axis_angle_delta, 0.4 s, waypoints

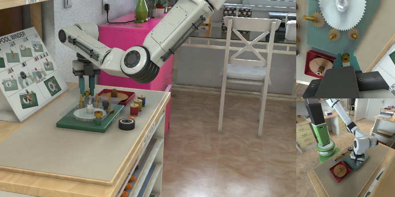R 803 -118 73, -1 0 -100, 85 52 -1, 25. Base. Camera 281 1294 554, 19 -93 -32, -98 -21 3

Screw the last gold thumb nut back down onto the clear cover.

position: 0.1 0.1 0.0; rotation: -0.01 -0.01 -1.00 35.4; gripper: 0.0
base: 0.0 0.0 0.0
